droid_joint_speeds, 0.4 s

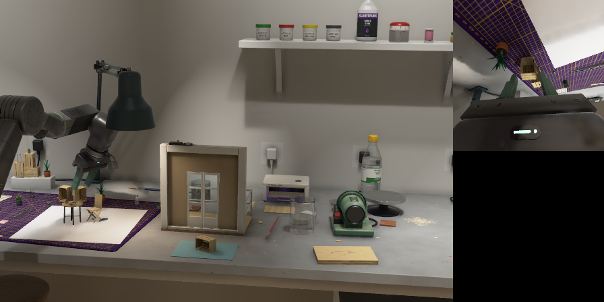R joints 4 56 35 29 81 -76, 780 5 65, 17 47 -87, -94 34 1, 47. Torso joints 237. Base. Camera -1122 -943 624, 95 23 -21, 24 -97 1

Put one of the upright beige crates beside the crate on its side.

[-0.02, 0.03, 0.03, 0.00, -0.05, -0.01, 0.57, 0.000, 0.000, 0.000, 0.000]
